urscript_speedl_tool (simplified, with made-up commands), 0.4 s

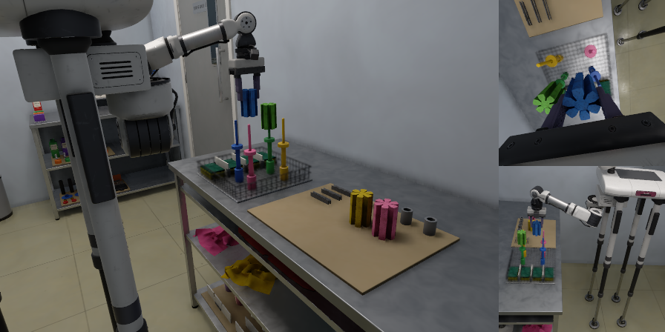R -11 158 1140, 1 100 0, -86 1 -52, 53. Base. Camera 471, -2 33 94, 100 5 0

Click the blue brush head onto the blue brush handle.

speedl(in_tool([-0.048, 0.010, 0.001, 0.00, 0.00, 0.00]), a=5)
rq_move(159)
set_base([0.000, 0.000, 0.000])
